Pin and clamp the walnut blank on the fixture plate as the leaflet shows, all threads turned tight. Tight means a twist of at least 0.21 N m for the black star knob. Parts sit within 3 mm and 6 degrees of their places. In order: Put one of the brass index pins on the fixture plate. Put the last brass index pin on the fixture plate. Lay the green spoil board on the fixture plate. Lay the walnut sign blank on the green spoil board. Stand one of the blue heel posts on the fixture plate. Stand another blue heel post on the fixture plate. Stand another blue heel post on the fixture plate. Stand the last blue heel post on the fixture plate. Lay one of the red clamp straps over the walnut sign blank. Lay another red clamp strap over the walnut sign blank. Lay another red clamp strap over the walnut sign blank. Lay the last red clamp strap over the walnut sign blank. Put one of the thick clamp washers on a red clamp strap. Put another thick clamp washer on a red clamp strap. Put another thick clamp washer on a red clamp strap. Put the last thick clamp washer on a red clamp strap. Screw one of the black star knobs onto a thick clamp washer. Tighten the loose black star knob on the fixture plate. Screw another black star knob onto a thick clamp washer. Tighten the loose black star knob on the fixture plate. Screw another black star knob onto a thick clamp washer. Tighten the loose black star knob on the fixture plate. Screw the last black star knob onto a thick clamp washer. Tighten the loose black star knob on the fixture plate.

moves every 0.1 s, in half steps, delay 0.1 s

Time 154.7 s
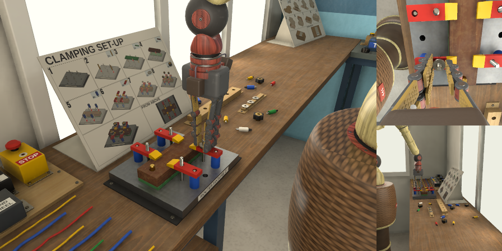C529 R510593400501600500419501558022e564436384

hold
hold
hold
hold
R503496501500500500512
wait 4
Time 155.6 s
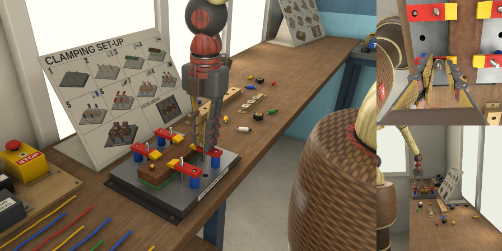C529 R509593401501600499419501558027e564436384

R504496498
hold
hold
hold
hold
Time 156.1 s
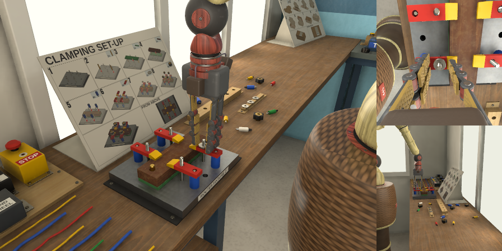C529 R510593400501600500419501558034e564436383

R503492501
R503484501
R503468501
R505456502500500500504
R514454520
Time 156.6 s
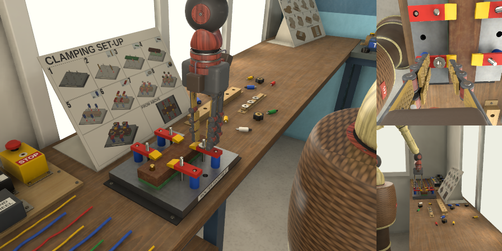C529 R510590400501600500419501558034e566434383

R525460544
R542476571
R552488593502500499500
R560496607
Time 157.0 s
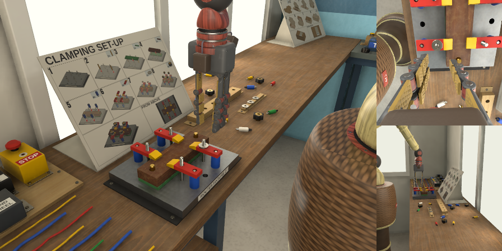C529 R514583409500600499419501558038e574431384

R563498612
R564498614
R564498614
R564498614
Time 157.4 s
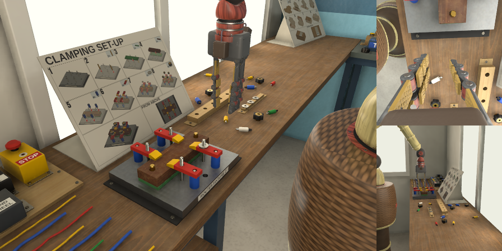C529 R526582432500600499419501558038e577431391

R564498614
R564498614
R565498613
R564500616
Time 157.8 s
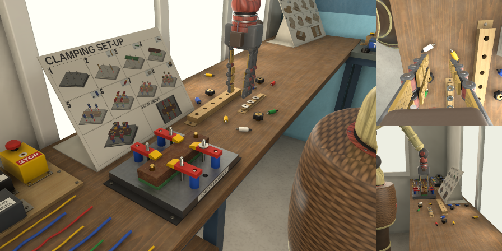C529 R540582460500600499419501558038e580434405

R564502614
R563510612
R560520611
R555538600
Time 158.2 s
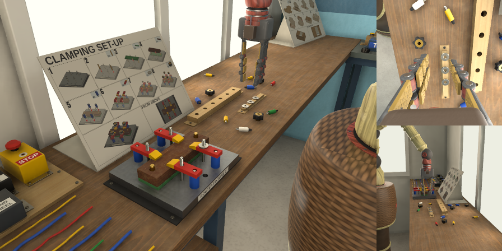C529 R552584484500600499419500558038e582439420

R547550586
R531556558
R517552532
R506536508
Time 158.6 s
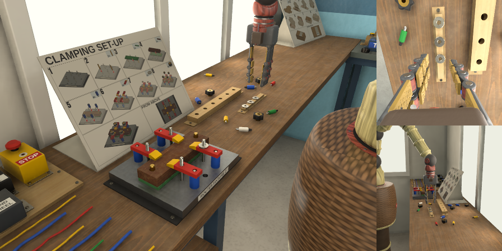C529 R560594499500600499419501558038e583447432

R502518499
R498504496503500501500
hold
hold
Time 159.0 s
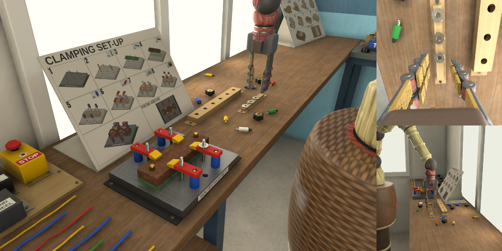C529 R561599501500600500419500558038e582450435

hold
R501498497
hold
R499496494
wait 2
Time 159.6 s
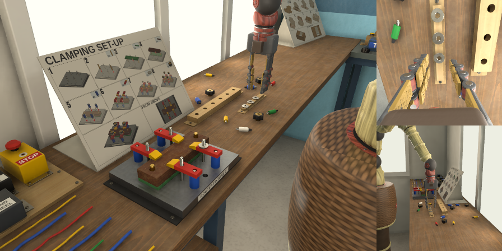C529 R561599501500600500419500558038e582450435

hold
R499504498
R499512498
R500528496
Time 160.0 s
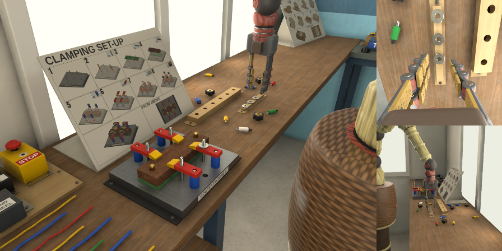C529 R561600501500600500419500558038e582450435

R501536497
R501530497500502500500
R499514498
hold
